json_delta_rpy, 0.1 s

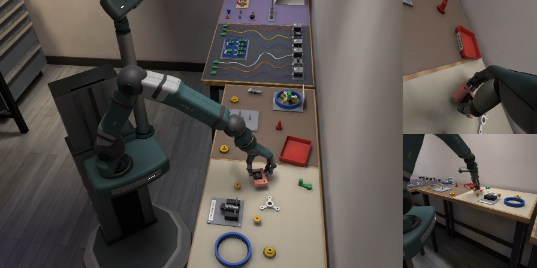R 410 432 43, 17 -19 -97, 33 94 -13, 41, tips 15 18 125, 24 75 125, 6 74 126. Base. Camera 1146 -160 1117, -65 33 -68, 49 87 -5

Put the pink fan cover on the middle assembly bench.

{"arm": {"position": {"x": 0.3, "y": -0.4, "z": -4.4}, "grip": 0.27}}
